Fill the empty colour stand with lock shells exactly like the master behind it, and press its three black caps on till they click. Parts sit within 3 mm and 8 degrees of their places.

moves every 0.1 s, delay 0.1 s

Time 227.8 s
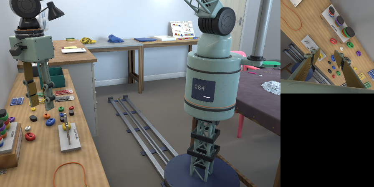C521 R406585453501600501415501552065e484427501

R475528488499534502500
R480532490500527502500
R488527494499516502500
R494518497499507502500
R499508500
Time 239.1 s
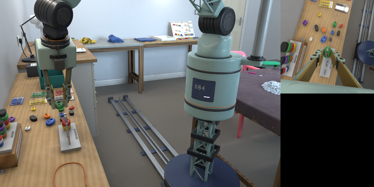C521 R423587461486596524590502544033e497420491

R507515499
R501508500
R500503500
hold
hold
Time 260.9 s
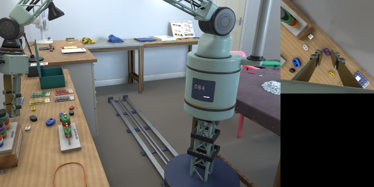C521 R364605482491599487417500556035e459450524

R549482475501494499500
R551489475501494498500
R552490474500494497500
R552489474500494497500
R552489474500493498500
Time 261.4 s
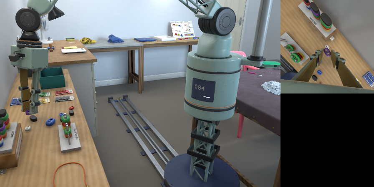C521 R390596469491599486412498548035e473431516

R552490474500493498500
R552490475500494498500
R552491475500494497500
R551493474500494497500
R545500477500494498500
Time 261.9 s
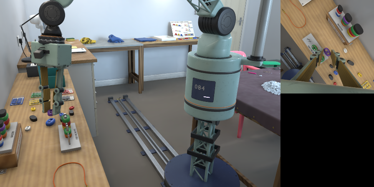C521 R418591456492599486407498538035e488418507

R537508481500495498500
R523513488
R510514494
R502508499
R500503500
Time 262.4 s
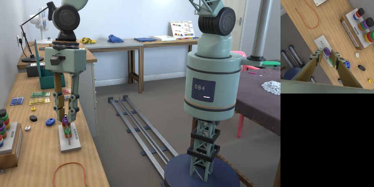C521 R431595449495599486405500533035e494416500

hold
hold
R500504500
R500508500500499500500
R499511500
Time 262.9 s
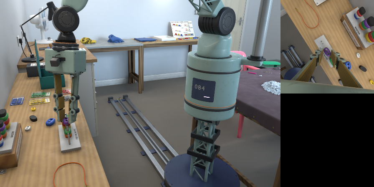C521 R431596449495599485405500532035e493417500

R500512500
R500513500
R500514500500501501512
R501511499
hold
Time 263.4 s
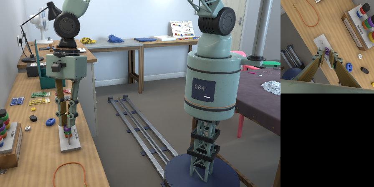C521 R431601449494599485405499532021e491420499

hold
hold
hold
hold
hold
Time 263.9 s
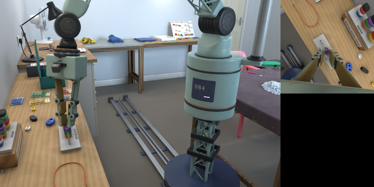C521 R431601449494599485405499532030e491420499

hold
hold
hold
hold
hold
hold
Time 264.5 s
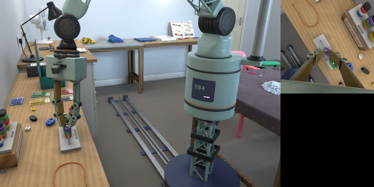C521 R431602449494599485405499532045e491421499

hold
hold
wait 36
R501496500
R501487500
R500480500
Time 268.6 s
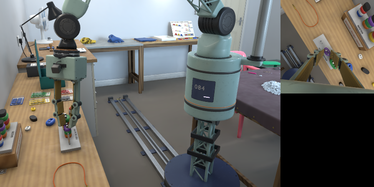C521 R431601449494599485405500532046e491420499

R499478502501499499500
R494476512502493499500
R489474523502488499483
R485482532502484499500
R483495534503482499500
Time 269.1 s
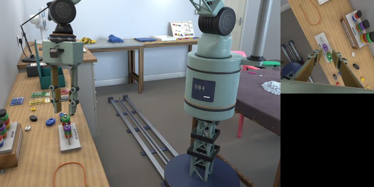C521 R428588455497599487402499521042e494413505

R483504535504481499500
R483507536505481500500
R483508535504482500500
R484508535504482501500
R484508536504482501500
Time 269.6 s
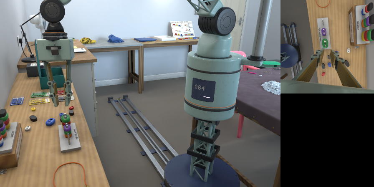C521 R419590474502600492401500486030e487415514

R484509535504481502500
R483512535505482502500
R484516534505482502500
R486522529504485502500
R489528522503489502500
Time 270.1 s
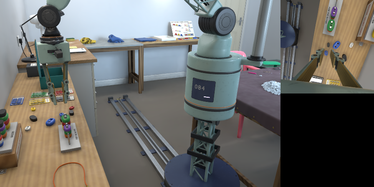C521 R411596492501600498411500454030e479419522

R494524512502494502500
R498516504501497501500
R500507500
hold
hold
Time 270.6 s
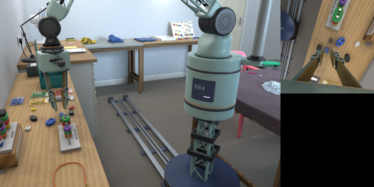C521 R408605497501600500416500446030e474426523

hold
R501505500500501500500
R502511500500502500500
R502516500
R501518500
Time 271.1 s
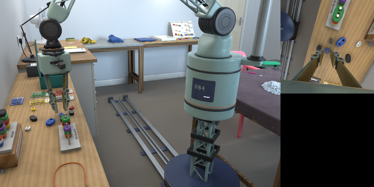C521 R409608497500600500415500448030e473427522

R500514500
R500508499
R500503500
R500501500
hold
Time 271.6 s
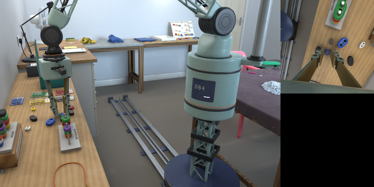C521 R409613497500600500415500448030e471431521

R501500500500500501481
R500500500
R500500500
hold
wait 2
R500491500500501499500
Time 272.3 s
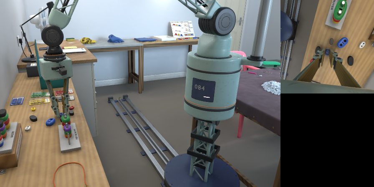C521 R409613497499600500415499448020e471431521

R501480499
R503466493
R506459484500501500500
R513463471501502499500
R518474459501503499500
